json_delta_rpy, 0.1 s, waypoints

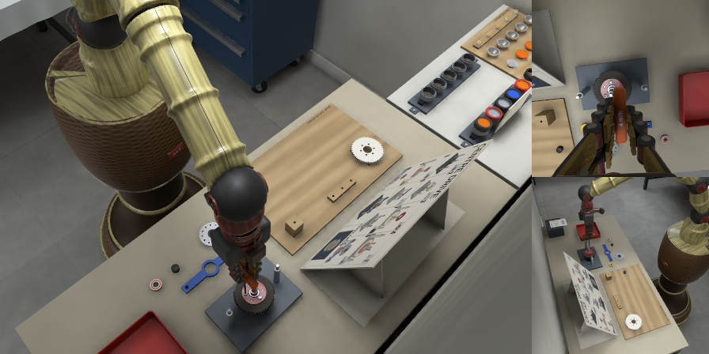R 666 -247 197, 0 0 -100, -22 -98 0, 14. Base. Camera 908 -507 1039, -34 45 -83, 79 61 1

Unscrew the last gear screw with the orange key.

{"arm": {"position": {"x": 1.1, "y": 0.6, "z": -0.9}, "rotation": {"roll": -0.1, "pitch": 0.2, "yaw": 56.7}, "grip": 0.00}, "base": {"forward": 0.4, "left": -0.8, "turn_left": 0.0}}
